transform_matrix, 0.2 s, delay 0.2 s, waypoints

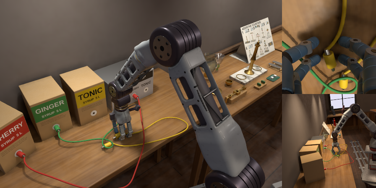R 507 -470 897, 2 0 -100, -19 98 -1, 32, tips 18 -24 147, 18 24 146, -18 24 147, -18 -24 147. Base. Camera 659 304 1682, -24 -77 -58, -95 30 0
matrix: -0.981 -0.193 0.020 0.507 -0.193 0.981 -0.004 -0.470 -0.019 -0.008 -1.000 0.897; gripper: 0.032; thumb: 0.018 -0.024 0.147; index: 0.018 0.024 0.146; middle: -0.018 0.024 0.147; ring: -0.018 -0.024 0.147
base: 0.000 0.000 0.000

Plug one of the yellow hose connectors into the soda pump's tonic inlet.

matrix: -0.981 -0.193 0.021 0.507 -0.193 0.981 -0.005 -0.470 -0.019 -0.009 -1.000 0.896; gripper: 0.025; thumb: 0.018 -0.019 0.147; index: 0.018 0.020 0.146; middle: -0.018 0.020 0.147; ring: -0.018 -0.020 0.147
base: 0.000 0.000 -0.001
